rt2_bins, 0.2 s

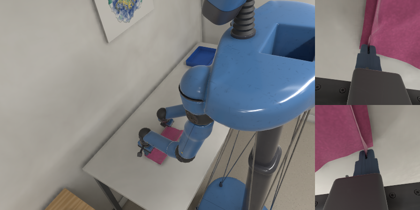R 537 -134 841, 19 -38 -91, 98 -1 21, 2. L 535 132 841, 21 -4 -98, -98 0 -21, 2. Base. Camera -194 735 2086, 50 -54 -68, -82 -55 -16

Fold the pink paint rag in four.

0 128 128 128 128 128 128 255 128 128 128 128 128 128 254 128 128 128
